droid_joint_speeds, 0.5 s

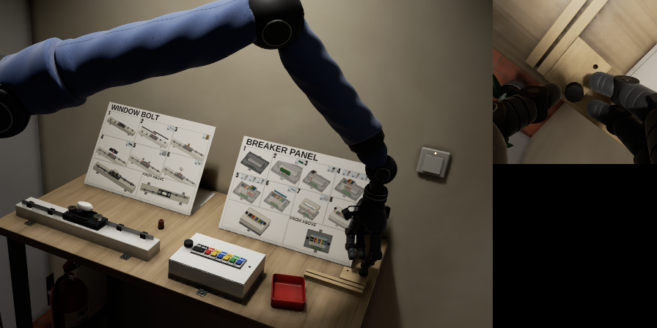R joints 17 116 -83 78 -29 35 69, 138 -1104 80, 1 0 -100, 99 12 1, 26, tips 0 -25 177, 15 24 178, -15 23 178. Torso joints 757. Base. Camera -966 -582 829, 90 -15 -40, -12 -99 9

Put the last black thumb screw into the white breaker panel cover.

[-0.01, -0.12, -0.03, -0.13, 0.04, 0.02, -0.05, 0.83, 0.000, 0.000, 0.000, 0.000, 0.000, 0.000, 0.000, 0.000, 0.000, 0.000, 0.000, 0.000, 0.000]
